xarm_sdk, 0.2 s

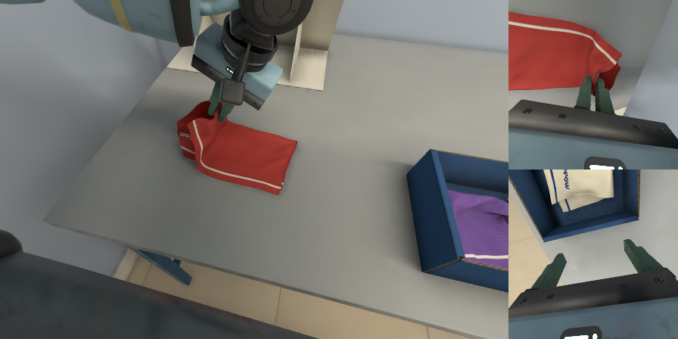R 450 -526 114, 1 0 -100, 100 1 1, 100. L 517 152 94, 5 41 -91, 13 90 42, 9. Base. Head 14 55. Camera 229 18 364, 56 14 -82, 24 -97 0
right.set_servo_cartesian([449.8, -525.6, 114.3, 179.4, 0.1, 90.5])
right.set_gripper_position(776)
left.set_servo_cartesian([517.0, 152.0, 93.6, 155.4, -0.2, 171.9])
left.set_gripper_position(68)
base.move(0.0, 0.0, 0.0)
head.move(14.1, 55.1)

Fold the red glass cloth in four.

right.set_servo_cartesian([449.9, -525.7, 114.2, 179.4, 0.0, 90.5])
left.set_servo_cartesian([513.3, 128.3, 93.0, 149.6, -0.5, 172.0])
left.set_gripper_position(42)
base.move(0.0, -0.1, 0.0)
